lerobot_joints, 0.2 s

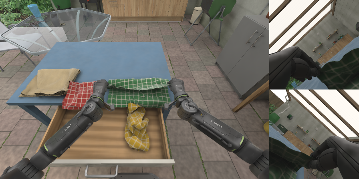R joints 19 45 -45 109 -41 -40 88, 582 -198 874, 75 6 -66, 65 5 75, 0, tips 12 31 106, 18 42 106, 2 41 107, -11 38 102, -23 40 92. L joints 12 32 -36 109 -40 -39 72, 577 156 872, 75 -4 -66, -65 4 -75, 0, tips 13 -38 105, 20 -42 105, 4 -39 106, -11 -38 102, -23 -39 92. Torso joints 697. Base. Head 0 50. Camera 130 0 1363, 64 0 -77, 0 -100 0
{"right_j1.pos": 18.8, "right_j2.pos": 45.5, "right_j3.pos": -45.2, "right_j4.pos": 108.7, "right_j5.pos": -40.9, "right_j6.pos": -40.0, "right_j7.pos": 87.6, "right_grip.pos": 0, "right_thumb_x.pos": 12.2, "right_thumb_y.pos": 31.3, "right_thumb_z.pos": 105.6, "right_index_x.pos": 18.4, "right_index_y.pos": 42.4, "right_index_z.pos": 105.6, "right_middle_x.pos": 1.8, "right_middle_y.pos": 40.8, "right_middle_z.pos": 106.5, "right_ring_x.pos": -10.6, "right_ring_y.pos": 38.0, "right_ring_z.pos": 102.0, "right_little_x.pos": -23.4, "right_little_y.pos": 39.9, "right_little_z.pos": 91.6, "left_j1.pos": 11.7, "left_j2.pos": 32.0, "left_j3.pos": -35.9, "left_j4.pos": 109.4, "left_j5.pos": -40.4, "left_j6.pos": -39.2, "left_j7.pos": 71.9, "left_grip.pos": 0, "left_thumb_x.pos": 12.7, "left_thumb_y.pos": -38.4, "left_thumb_z.pos": 104.7, "left_index_x.pos": 19.9, "left_index_y.pos": -41.7, "left_index_z.pos": 105.4, "left_middle_x.pos": 3.8, "left_middle_y.pos": -38.9, "left_middle_z.pos": 105.6, "left_ring_x.pos": -10.5, "left_ring_y.pos": -38.2, "left_ring_z.pos": 102.3, "left_little_x.pos": -23.1, "left_little_y.pos": -39.5, "left_little_z.pos": 91.5, "t1.pos": 697.5, "forward.pos": 0.0, "left.pos": 0.0, "turn_left.pos": 0.0, "pan.pos": 0.0, "tilt.pos": 49.9}

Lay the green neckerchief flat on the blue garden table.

{"right_j1.pos": 13.3, "right_j2.pos": 46.8, "right_j3.pos": -43.7, "right_j4.pos": 112.3, "right_j5.pos": -46.3, "right_j6.pos": -41.1, "right_j7.pos": 90.6, "right_grip.pos": 0, "right_thumb_x.pos": 14.6, "right_thumb_y.pos": 51.6, "right_thumb_z.pos": 97.9, "right_index_x.pos": 16.6, "right_index_y.pos": 31.7, "right_index_z.pos": 101.4, "right_middle_x.pos": 4.1, "right_middle_y.pos": 34.0, "right_middle_z.pos": 103.2, "right_ring_x.pos": -10.6, "right_ring_y.pos": 38.2, "right_ring_z.pos": 101.7, "right_little_x.pos": -23.6, "right_little_y.pos": 39.9, "right_little_z.pos": 91.5, "left_j1.pos": 6.6, "left_j2.pos": 31.9, "left_j3.pos": -34.8, "left_j4.pos": 112.4, "left_j5.pos": -45.6, "left_j6.pos": -39.0, "left_j7.pos": 74.0, "left_grip.pos": 0, "left_thumb_x.pos": 14.2, "left_thumb_y.pos": -53.8, "left_thumb_z.pos": 98.2, "left_index_x.pos": 16.6, "left_index_y.pos": -32.4, "left_index_z.pos": 101.5, "left_middle_x.pos": 3.9, "left_middle_y.pos": -34.1, "left_middle_z.pos": 103.3, "left_ring_x.pos": -10.5, "left_ring_y.pos": -38.2, "left_ring_z.pos": 102.3, "left_little_x.pos": -23.1, "left_little_y.pos": -39.5, "left_little_z.pos": 91.5, "t1.pos": 697.5, "forward.pos": 0.1, "left.pos": 0.1, "turn_left.pos": 0.0, "pan.pos": -0.2, "tilt.pos": 49.9}
